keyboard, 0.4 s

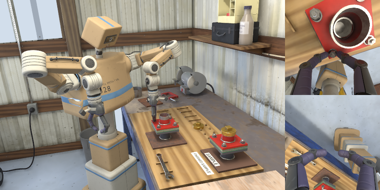R -229 498 1011, 0 100 0, -78 0 63, 24, tips 0 -21 130, 0 20 130. L 32 603 1366, 0 100 0, -14 0 -99, 19, tips 0 18 146, 0 -18 146. Base. Camera 740, -2 32 95, 100 7 0

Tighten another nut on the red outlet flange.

L> d1 r10 q1 z4 thumb 0 1 0
